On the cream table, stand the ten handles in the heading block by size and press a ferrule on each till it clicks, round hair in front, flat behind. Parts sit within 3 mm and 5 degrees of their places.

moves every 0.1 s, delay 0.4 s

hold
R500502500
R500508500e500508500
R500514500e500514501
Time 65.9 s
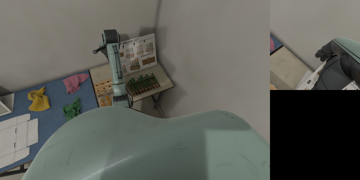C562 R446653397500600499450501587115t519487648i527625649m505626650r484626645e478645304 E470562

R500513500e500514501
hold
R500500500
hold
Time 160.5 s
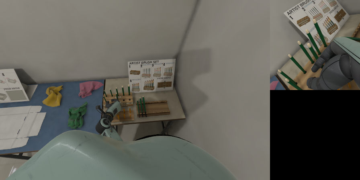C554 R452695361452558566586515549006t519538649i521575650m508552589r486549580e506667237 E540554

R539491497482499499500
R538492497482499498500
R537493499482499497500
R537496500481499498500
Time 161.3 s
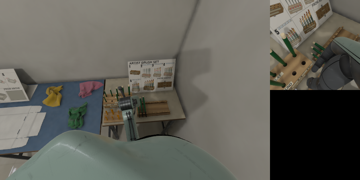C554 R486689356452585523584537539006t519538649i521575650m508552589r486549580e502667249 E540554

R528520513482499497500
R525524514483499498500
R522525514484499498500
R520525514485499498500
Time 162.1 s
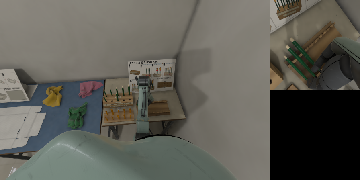C554 R510704362455585474584550519006t519538649i521575650m508552589r486549580e506658283 E540554

R512517509492500499500
R509512507494499498500
R504505503
hold
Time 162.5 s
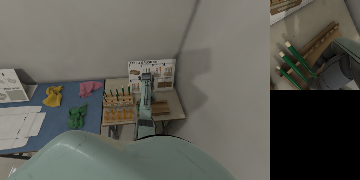C554 R517713367456580458585552510006t519538649i521575650m508552589r486549580e509650297 E540554

hold
hold
R499505499
R498510498
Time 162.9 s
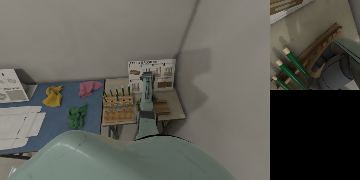C554 R519716368458578453585551508006t519538649i521575650m508552589r486549580e510646303 E540554

R497512497
R497512497
R498510498
R499506498
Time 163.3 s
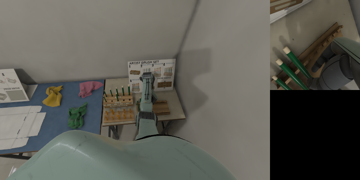C554 R519719368458578454585551508006t519538649i521575650m508552589r486549580e510647302 E540554

R499503499
hold
hold
Ri500497500
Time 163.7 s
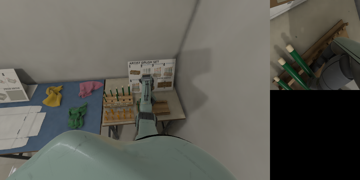C554 R518723367458578454585551508005t519539648i521574650m508552589r486549580e509647302 E540554

R499502499
Ri500497500
Ri500497500
hold
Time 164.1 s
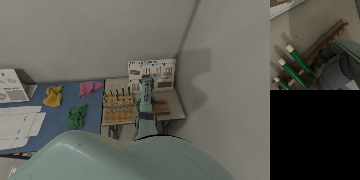C554 R518723367458578454586551508005t519539648i521573650m508552589r486549580e509647302 E540554

Rt501501500i500500499
Rt501505499i501497499m500500498r500500498
Rt501508498i501493498m500500496r500500496
hold
Ri501493498m500500496r500500496
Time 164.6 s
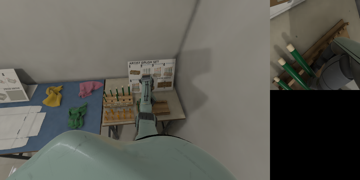C554 R518723367458578454585551508003t519539648i521570650m508552589r486549580e509647302 E540554

Rt501504499i501496499m500500496r500500497
Rt500502500i500498500m500500496r500500497
Rt501503499i500498499m500500497r500501497
Rt501504499i501496499m500501498
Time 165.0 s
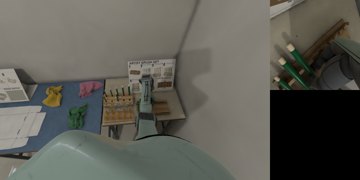C554 R518723366458578454585551508001t519541648i522569650m508552586r486549576e509647302 E540554

Rt501505499m500501498r500501498
Rt500502499i500498499m500500499
Rt501503499i500497499r500501500
R500499500
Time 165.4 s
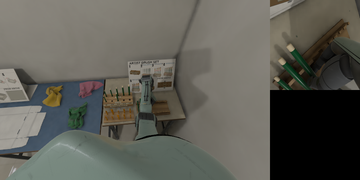C554 R518723366458578454586551508002t519540648i522570650m508552581r486549572e509647302 E540554

R500492500504501500500m500500501r500500501
R499484499509502500500i500497499r500499501
R497479497512503499500m500500501
R495477497513503499500i500496499
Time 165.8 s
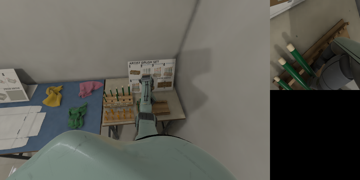C554 R518723366458578454586551508002t519540648i522570650m508553580r486550571e509647302 E540554

R492476499514503499500t501505499i501495498m500500499r500501499
R487474500516503499500t500506499i501494498m500501498r500501498
R484473500518503499500t500507498i501493498m500501497r500501497
R483472499518503499500t501508498m500501497r500501497
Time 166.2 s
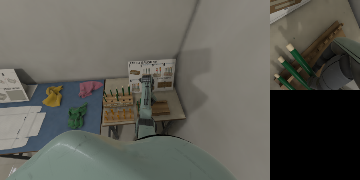C554 R517716367458584467586549513002t519540648i521570650m508553581r486550572e508655290 E540554

R483472500518504499500
R482473501518504499500i501493498m500500498
R482474501518504500500
R483475501518503500500
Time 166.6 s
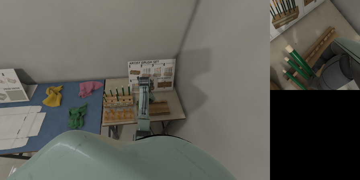C554 R511705368459591491588542521002t519541648i522569650m508554578r486551569e505661276 E540554

R484477500518503499500
R484480500518504499500
R484483500519504499500
R485487501519504499500
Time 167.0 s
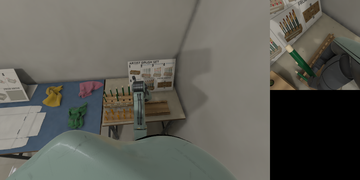C554 R504693369460590519590534526002t519541648i522569650m509554576r486551568e503665264 E540554

R486489500519504499500
R486492500519503499500
R487494500518503499500
R487496500518504499500
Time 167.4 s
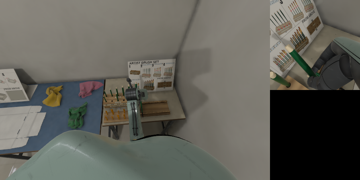C554 R497685370464582545592524529002t519541648i522569650m509554576r486551568e502667252 E540554

R487499500519504499500
R488500501519503499500
R489501501517503499500
R491502500514502500500
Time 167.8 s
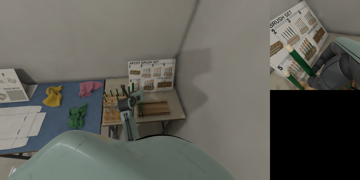C554 R491681372469567567595514529002t519541648i522569650m509554576r486551568e504667241 E540554

R494502500510501500500t501505499i501494498
Rt501503499i501497499m500500501
Rt501502499i500498499m500499503r500499502
R500500500m500499504r500499503
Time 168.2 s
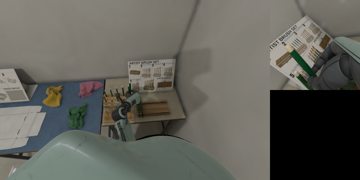C554 R486680373474548584596504527002t519541648i522569650m509554576r486551568e506667236 E540554

Rt501503500r500499503
R500503500m500500502r500499502
R500509500500500501500
R500512500
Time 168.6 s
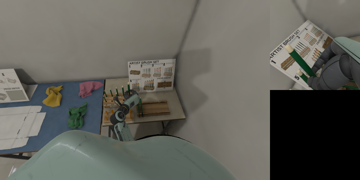C554 R485680373475542587596503527003t519540648i522570650m509553578r486551569e506667235 E540554

R500512500
R500511500
R500509500
R500506500m500500501r500500501
